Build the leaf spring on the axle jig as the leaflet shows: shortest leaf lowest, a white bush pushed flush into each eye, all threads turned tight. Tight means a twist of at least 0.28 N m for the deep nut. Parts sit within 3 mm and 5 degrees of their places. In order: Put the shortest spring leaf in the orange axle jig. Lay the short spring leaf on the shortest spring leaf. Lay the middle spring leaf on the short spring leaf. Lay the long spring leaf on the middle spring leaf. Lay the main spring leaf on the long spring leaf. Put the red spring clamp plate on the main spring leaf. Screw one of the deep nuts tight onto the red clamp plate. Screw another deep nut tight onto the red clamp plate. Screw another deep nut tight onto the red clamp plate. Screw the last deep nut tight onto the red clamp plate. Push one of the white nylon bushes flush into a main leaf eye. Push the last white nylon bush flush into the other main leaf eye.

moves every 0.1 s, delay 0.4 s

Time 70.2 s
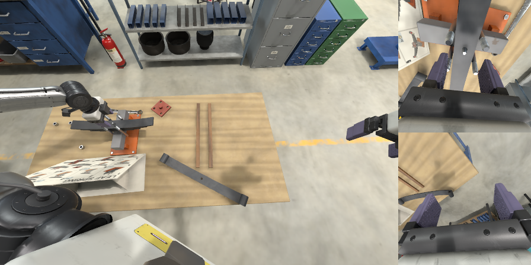C568 R617593280500600500589500454094e629544199 L395649326501600500495500600055e351554277

Le497508496
Le496509494
hold
Le496509494
hold
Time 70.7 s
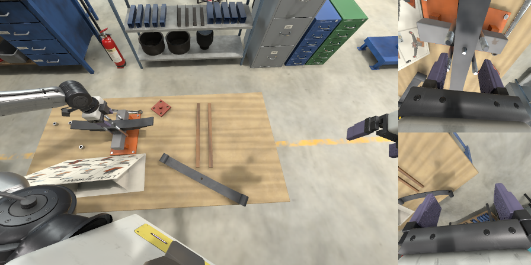C568 R617593280500600500589500454094e629544199 L395649326501600500495500600055e350558274

Le497508496
Le497508496
Le497509496
Re500500501 Le498509495
hold
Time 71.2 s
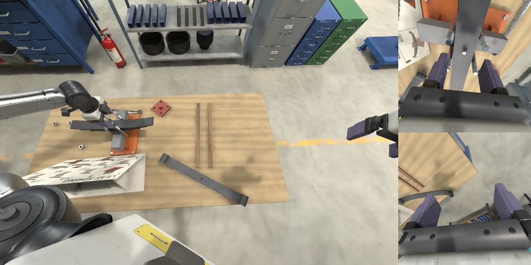C568 R617593280500600500589500454094e629544199 L395649326501600500495500600055e348563271

Re500500500 Le498509495
Le498511493
Le499511495
Le499511495
hold
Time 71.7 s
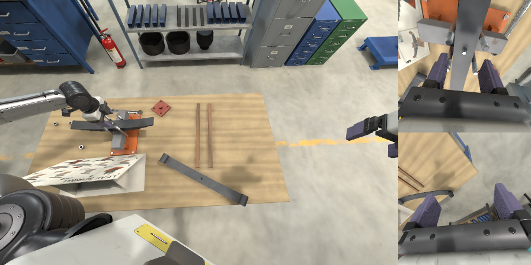C568 R617593280500600500589500454094e629544199 L395649326501600500495500600055e347567270

Le499510495
Le499513494
Le499516493
Le500516494
Le500517493
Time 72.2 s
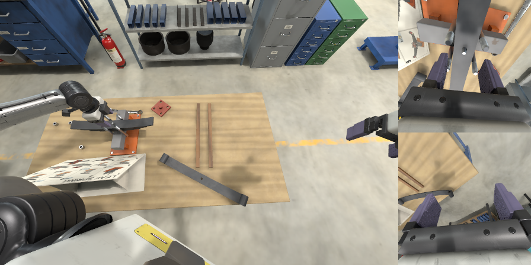C568 R617593280500600500589500454094e629544199 L395649326501600500495500600055e347572267

hold
Le500507497
hold
hold
hold
